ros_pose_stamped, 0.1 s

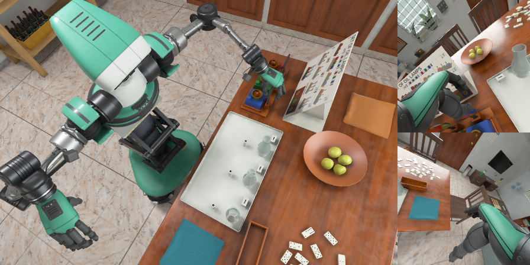R 397 -417 435, -1 -1 -100, 94 -34 0, 96, tips 15 -12 123, 21 106 124, 4 106 125, -13 107 122, -28 104 102. L 535 405 184, 9 0 -100, -98 -19 -9, 32, tips 15 -22 124, 24 -69 125, 6 -69 125, -10 -40 60, -22 -40 54. Base. Camera 755 -260 1092, -36 31 -88, 78 62 -10
right_pose: {position: {x: 0.3969, y: -0.4173, z: 0.4350}, orientation: {x: 0.819, y: 0.574, z: -0.004, w: 0.000}}
right_gripper: {position: 0.0960}
right_thumb: {thumb_x: 0.0150, thumb_y: -0.0121, thumb_z: 0.1231}
right_index: {index_x: 0.0211, index_y: 0.1057, index_z: 0.1242}
right_middle: {middle_x: 0.0040, middle_y: 0.1063, middle_z: 0.1253}
right_ring: {ring_x: -0.0125, ring_y: 0.1067, ring_z: 0.1216}
right_little: {little_x: -0.0281, little_y: 0.1044, little_z: 0.1022}
left_pose: {position: {x: 0.5351, y: 0.4047, z: 0.1835}, orientation: {x: -0.771, y: 0.635, z: -0.036, w: 0.028}}
left_gripper: {position: 0.0318}
left_thumb: {thumb_x: 0.0148, thumb_y: -0.0224, thumb_z: 0.1245}
left_index: {index_x: 0.0235, index_y: -0.0691, index_z: 0.1255}
left_middle: {middle_x: 0.0062, middle_y: -0.0693, middle_z: 0.1251}
left_ring: {ring_x: -0.0098, ring_y: -0.0404, ring_z: 0.0602}
left_little: {little_x: -0.0217, little_y: -0.0400, little_z: 0.0544}
base: {forward: 0.0000, left: 0.0000, turn_left: 0.000}

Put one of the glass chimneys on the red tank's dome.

right_pose: {position: {x: 0.3972, y: -0.4175, z: 0.4348}, orientation: {x: 0.819, y: 0.574, z: -0.004, w: 0.000}}
right_thumb: {thumb_x: 0.0149, thumb_y: -0.0120, thumb_z: 0.1231}
right_index: {index_x: 0.0211, index_y: 0.1056, index_z: 0.1243}
right_ring: {ring_x: -0.0126, ring_y: 0.1067, ring_z: 0.1216}
left_pose: {position: {x: 0.5617, y: 0.3555, z: 0.1901}, orientation: {x: -0.769, y: 0.639, z: -0.023, w: 0.022}}
left_gripper: {position: 0.0567}
left_thumb: {thumb_x: 0.0148, thumb_y: -0.0104, thumb_z: 0.1244}
left_index: {index_x: 0.0235, index_y: -0.0819, index_z: 0.1255}
left_middle: {middle_x: 0.0062, middle_y: -0.0823, middle_z: 0.1250}
left_ring: {ring_x: -0.0098, ring_y: -0.0400, ring_z: 0.0642}
left_little: {little_x: -0.0208, little_y: -0.0393, little_z: 0.0574}
